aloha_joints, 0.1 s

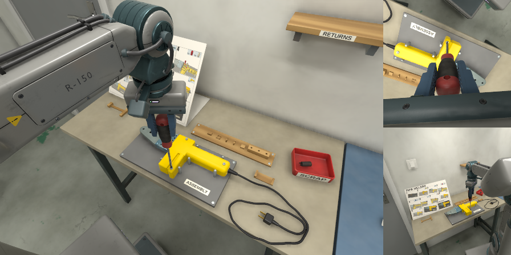R joints 23 -12 28 98 6 92 -35, 372 69 218, 0 0 -100, -64 76 0, 31. Torso joints 254. Camera 192 -193 567, 49 46 -74, 67 -74 -3
[0.400, -0.202, 0.497, 1.712, 0.097, 1.610, -0.608, 0.28, 0.254]

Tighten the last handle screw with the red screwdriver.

[0.484, -0.213, 0.567, 1.716, 0.113, 1.613, -0.072, 0.20, 0.253]
